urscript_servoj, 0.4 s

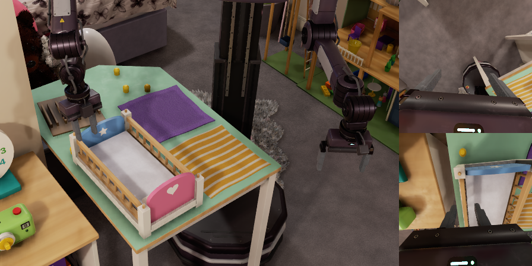R joints 33 86 -76 95 -40 -3 56, 339 -467 908, 11 10 -99, -64 77 0, 41. L joints 0 -1 6 94 2 -94 -8, 449 263 909, 0 -1 -100, 0 -100 1, 110. Torso joints 916. Base. Camera 1531 -169 1964, -75 2 -66, 0 100 4
servoj([0.5704, 1.4946, -1.3205, 1.6631, -0.7039, -0.0455, 0.9722]) # right
rq_move(161) # right
servoj([-0.0027, -0.0091, 0.1126, 1.6352, 0.0300, -1.6321, -0.1445]) # left
rq_move(0) # left
set_torso([0.916])
set_base([0.000, 0.000, 0.0000])

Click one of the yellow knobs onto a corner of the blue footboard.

servoj([0.4312, 1.6768, -1.4388, 1.6702, -0.3605, 0.1733, 0.8994]) # right
servoj([-0.0005, -0.0085, 0.1125, 1.6319, 0.0299, -1.6312, -0.1444]) # left
set_base([0.000, 0.000, -0.0002])
